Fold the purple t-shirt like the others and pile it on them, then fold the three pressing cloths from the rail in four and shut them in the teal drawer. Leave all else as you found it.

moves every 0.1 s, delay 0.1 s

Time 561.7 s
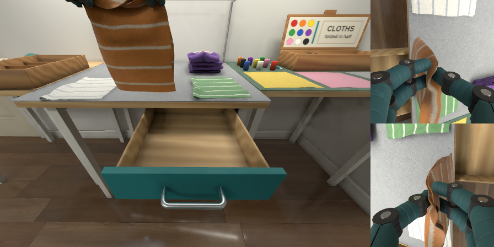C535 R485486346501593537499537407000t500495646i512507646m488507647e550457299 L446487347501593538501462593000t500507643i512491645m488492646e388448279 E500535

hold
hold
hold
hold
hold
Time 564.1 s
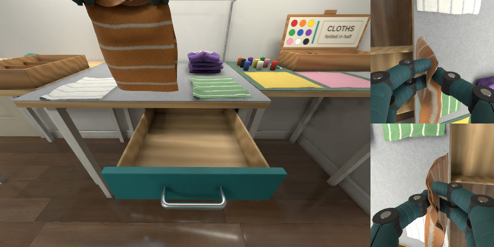C535 R489485342500594535499535406000t500495646i512507646m488507647e556454299 L449487342501594535501465594000t500507643i512491645m488492646e389447280 E500535

R517498483496500500500e521488499 L516498482496500500500
R518496482496500500500e522487498 L517497481496500500500
R520495479495500500500e524482496 L519496479495500500500
R521498478494500500500e526481494 L520498478495500500500
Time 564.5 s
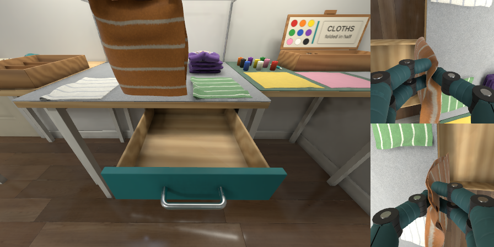C535 R497484333500596529499529404000t500496646i512507646m488507647e567448298 L457485334500596529501471596000t500507643i512491645m488492646e393446282 E500535

R523500479496500500500e528484493 L522500479496500500500
R525506479497500500500e529495494 L524506480497500500500
R528512480497500500500e531504494 L527513480497500500500
R529514481497500500500 L529514481498500500500i500509497
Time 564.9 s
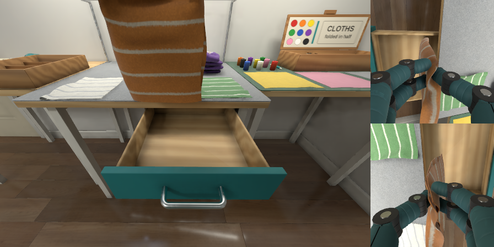C535 R508486324500597525499525403000t500496646i512507646m488507647e580445296 L467488325500597524501476597000t500507643i512491645m488492646e398446286 E500535

R532514479497500499500 L531514480498500500500
R533514479497500499500 L531514479497500500500
R525515482 L524515482t500489495m500510496
R515519487498500500500 L515519487498500500500e510505506
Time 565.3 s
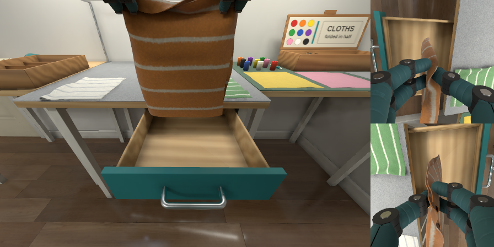C535 R520493315500598522499522402000t500496646i512507646m488507647e593449291 L480494316500598522501478598000t500507643i512491645m488492646e407448292 E500535

R507526492 L507526491
R502530495 L502530495
R501531496 L501532496
R501529496 L501529497
